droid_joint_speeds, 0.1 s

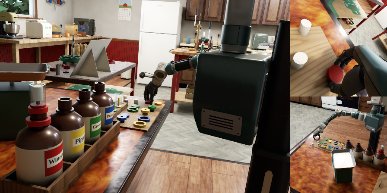R joints 100 68 -122 73 67 -45 60, 593 -546 784, 0 0 -100, 77 -63 0, 38, tips 15 20 124, 24 73 125, 7 73 125, -10 40 61, -21 39 56. Torso joints 576. Base. Camera -111 764 1202, 47 -84 -25, -86 -50 7

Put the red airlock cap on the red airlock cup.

[0.17, 0.07, 0.06, 0.14, -0.01, -0.21, -0.06, 0.76, 0.000, 0.000, 0.000, 0.000, 0.000, 0.000, 0.000, 0.000, 0.000, 0.000, 0.000, 0.000, 0.000, 0.000, 0.000, 0.001, 0.000, 0.000, 0.00]
